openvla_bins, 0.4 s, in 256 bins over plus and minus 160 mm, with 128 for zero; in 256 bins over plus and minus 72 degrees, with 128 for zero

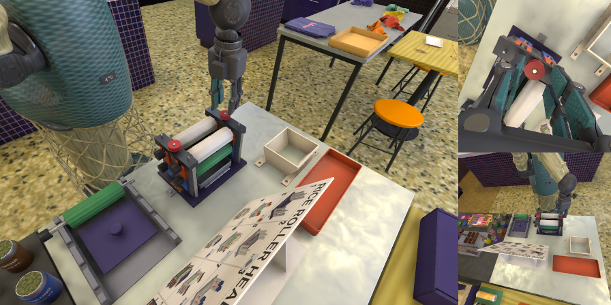R -10 -140 630, -5 68 73, 88 37 -29, 38. Base. Camera 1432, 5 -68 -73

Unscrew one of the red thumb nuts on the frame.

128 134 134 128 128 128 87 128 128 128
